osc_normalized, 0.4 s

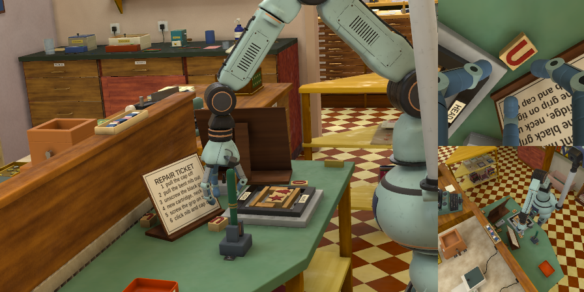R 444 201 82, 6 3 -100, 99 15 7, 47, tips 0 -31 147, 28 16 147, -27 16 147. Base. Camera -141 1678 650, 35 -90 -26, -94 -34 -8

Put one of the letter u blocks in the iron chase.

[0.043, 0.095, -0.155, -0.043, 0.085, 0.264, 0.33, 0.000, 0.000, 0.000, 0.000, 0.000, 0.000, 0.000, 0.000, 0.000, 0.000, 0.000, 0.000]
